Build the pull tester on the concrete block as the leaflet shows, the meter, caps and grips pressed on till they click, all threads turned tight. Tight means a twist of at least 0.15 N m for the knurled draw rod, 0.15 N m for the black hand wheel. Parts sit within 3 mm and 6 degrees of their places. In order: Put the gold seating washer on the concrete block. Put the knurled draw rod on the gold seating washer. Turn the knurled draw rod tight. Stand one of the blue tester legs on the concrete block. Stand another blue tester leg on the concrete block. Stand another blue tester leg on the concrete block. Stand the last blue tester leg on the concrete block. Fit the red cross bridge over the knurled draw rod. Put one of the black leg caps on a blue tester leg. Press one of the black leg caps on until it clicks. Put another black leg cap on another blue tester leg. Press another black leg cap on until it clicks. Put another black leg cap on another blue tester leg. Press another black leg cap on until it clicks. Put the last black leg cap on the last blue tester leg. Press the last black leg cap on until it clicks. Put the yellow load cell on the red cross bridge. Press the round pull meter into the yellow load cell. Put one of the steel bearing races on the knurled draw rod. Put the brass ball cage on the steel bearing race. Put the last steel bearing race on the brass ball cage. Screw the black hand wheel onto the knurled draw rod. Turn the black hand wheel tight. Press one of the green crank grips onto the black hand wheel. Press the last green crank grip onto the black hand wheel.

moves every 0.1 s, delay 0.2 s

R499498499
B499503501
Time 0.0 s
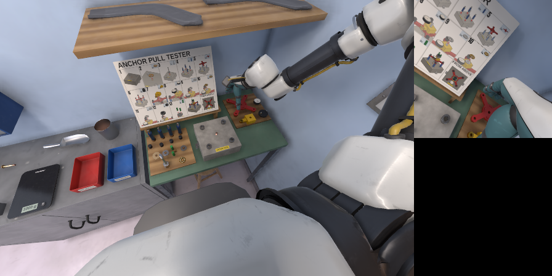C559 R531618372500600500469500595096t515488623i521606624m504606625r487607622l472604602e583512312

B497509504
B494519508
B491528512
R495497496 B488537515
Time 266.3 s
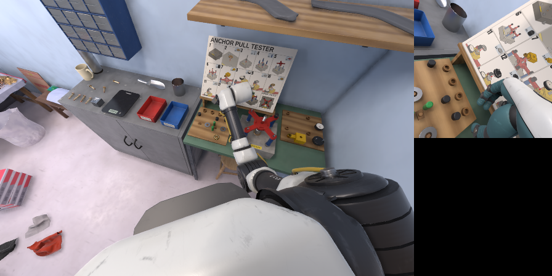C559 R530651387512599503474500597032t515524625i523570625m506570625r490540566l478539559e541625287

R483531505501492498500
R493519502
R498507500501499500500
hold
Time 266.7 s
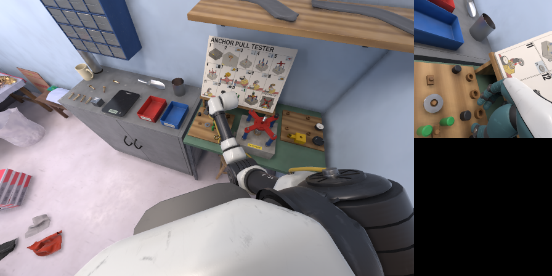C559 R518665390516599507456501590032t515524625i523570625m506570625r490540566l478539559e533624288

hold
hold
hold
hold
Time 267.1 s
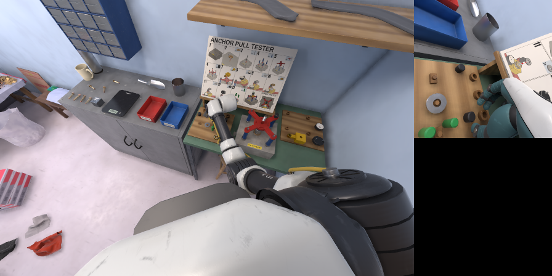C559 R517668391515598508455500589032t515524625i523570625m506570625r490540566l478539559e533624288

R500497498
hold
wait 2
R500507499
R500515498
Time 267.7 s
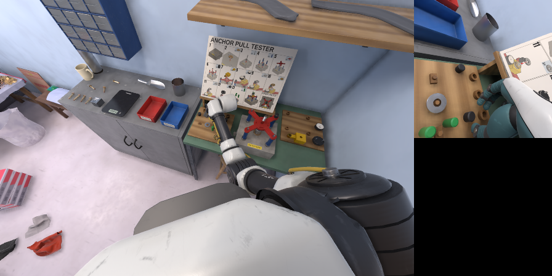C559 R517667391515598508455500589032t515524625i523570625m506570625r490540566l478539559e533624288

R500518498
R500514498
R500507499
hold
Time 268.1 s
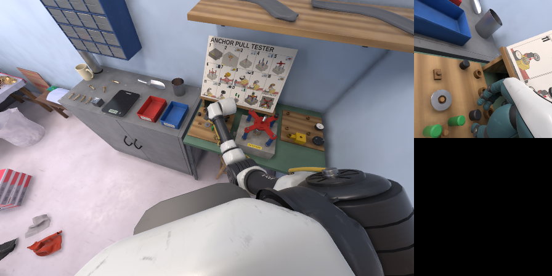C559 R518673390515599508455500589032t515524625i523570625m506570625r490540566l478539559e533624287

hold
R499498499
hold
Rt500506500i500495500m500495500
R498498499
Rt500506500i500495500m500495500
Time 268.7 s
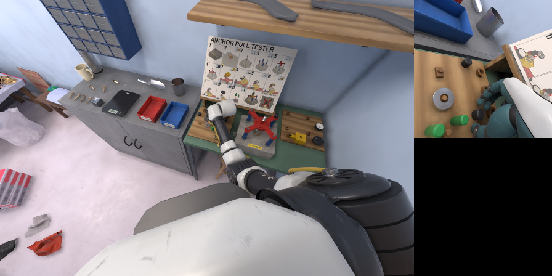C559 R518674390515598508455500589032t515524625i524570625m506570625r490540566l478539559e533624287

Rt500506500i500494500m500495500
Rt500506500i500495500m500495500
Rt500506500i500494500m500495500
Rt500502499i500498499m500499499
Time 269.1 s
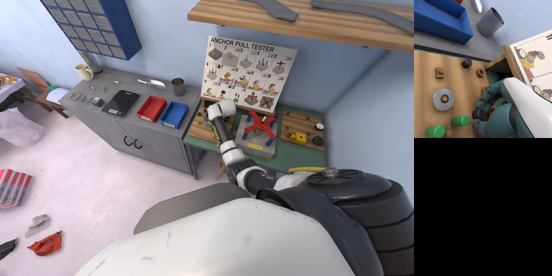C559 R517674390515598508455500589017t515531625i524563626m506563626r490540566l478539559e533624287

Rt500506498i500497499m500498499r500500499
R500494498t501508497m500497498r500500497l501501498
R500486498i499497499
R502472498r500500497l501500497
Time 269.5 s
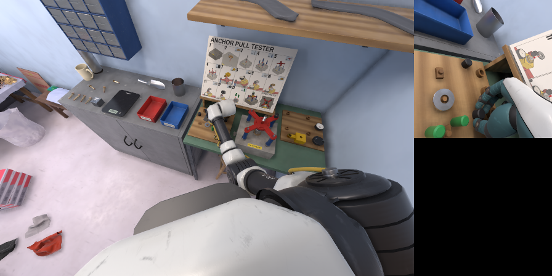C559 R517674390515598508455500589014t515533625i524561625m506562625r490540566l478539559e533624287

R507457497500501499500t500506499i499496499r500500497l500500498
R516447495501503499500
R526444491501505498500r500501498l500501498
R536448488500507498500
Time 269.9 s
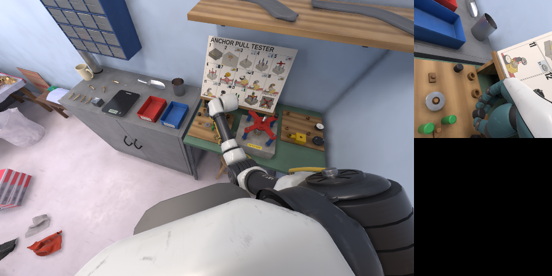C559 R519663390516598508456500590013t515533625i524561625m506561625r490540562l479540556e534625287

R543453486500508498500
R547458484500509500500t501506498r500501498l500500499
R550463481499510501500
R550469479499510501500
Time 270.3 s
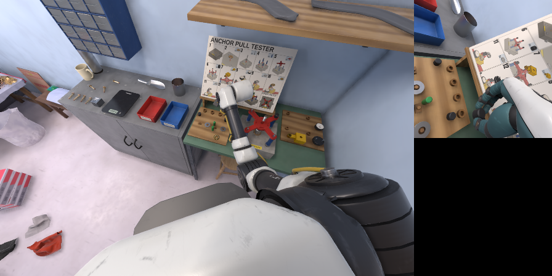C559 R534643386519598508464499593013t515533625i524561626m506561625r490541560l479540554e542625287

R551475479499509501500
R542485482499507501500
R529496487499505501500
R514502493
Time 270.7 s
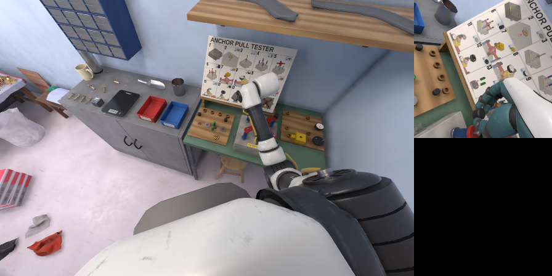C559 R553633378518598505476500597013t515533624i524561626m506561625r490542559l478540553e564623285

R504502497
hold
hold
hold
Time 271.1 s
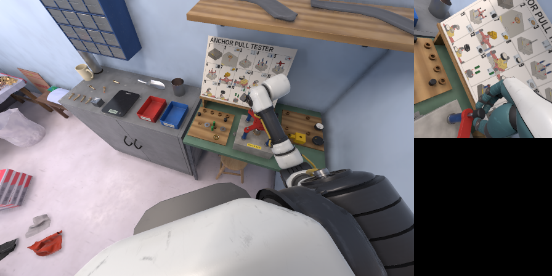C559 R559633376517598503480500598013t515533624i524561626m506561625r490542559l478540553e576620282

R500501500500500501500
R500503501501500502500
R500505500
R499506500
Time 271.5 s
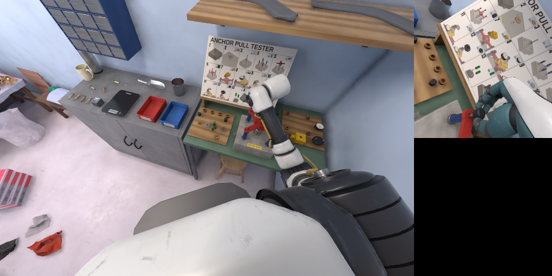C559 R559634376516599503479500598013t515533624i524561626m506561625r490542559l478540553e577620282

R499507499
R498506499
R499505499
R499504500
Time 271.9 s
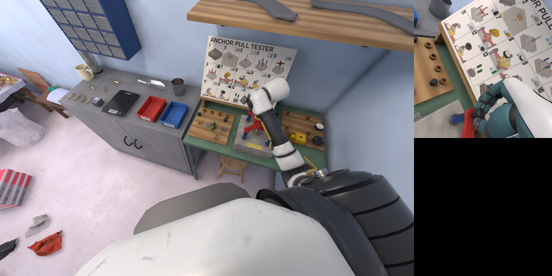C559 R559637376515599504479499598013t515533624i524561626m506561625r490542559l478540553e577620281

hold
R499500500
hold
hold
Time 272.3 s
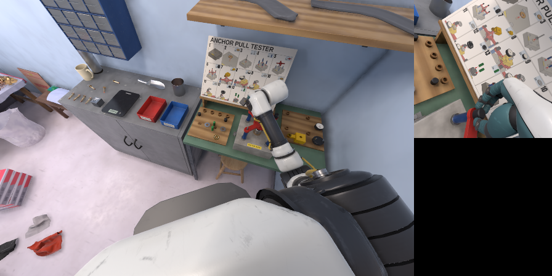C559 R559638376515599504480499598013t515533624i524561626m506561625r490542559l478540553e577621280

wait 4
Rt500503499i500498499m500499499
Rt500501500i500499500m500499500
Rt500498500i500502500m500502500
Rt500496500i500505500m500505500
Rt500492500i500508500m500509500r500500502l500500502
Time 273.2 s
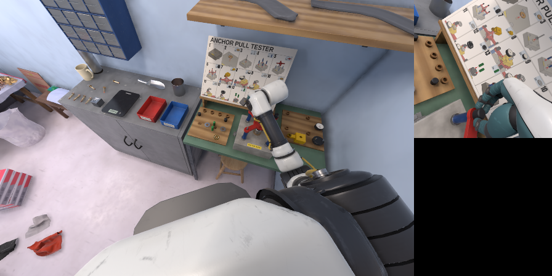C559 R559639376515599504479499598014t515532625i524561625m506562625r490542559l478540553e577621280

Rm500506500r500500503l501499503
Rt500496500r500500504l501498503
Ri500501500l501499503
R498496499r500500502l500500502
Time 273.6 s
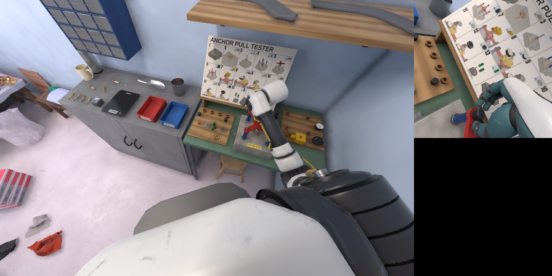C559 R559639376515599504480499598028t515526625i524568626m506569625r490541560l478540555e577621280

R498491499r500500502l500500502
R500486499500500501500
R502485497499500503500r500500502l500500501
R506489492498500507500r500499501l500500501
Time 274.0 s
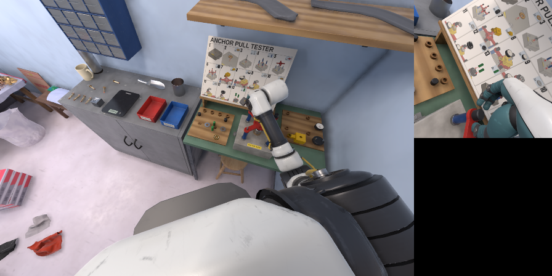C559 R559638376515599504479499598030t515524625i524569626m506569625r490541564l479539558e577621280

R511495487497500512500
R511501486497500512500r500499501
R506506490498500508500
R500509496
